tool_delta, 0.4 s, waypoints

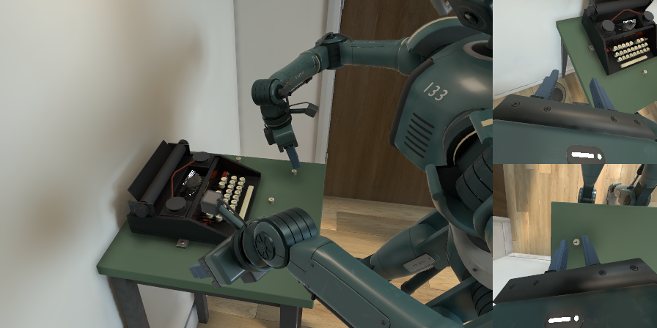R 109 597 859, 34 94 3, 8 0 -100, 27. L -68 500 443, -51 71 48, 70 1 72, 60. Base. Camera 1444, -2 58 82, 100 3 0

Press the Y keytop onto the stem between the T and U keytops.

R490501529501500496501 L500500500 B500500500
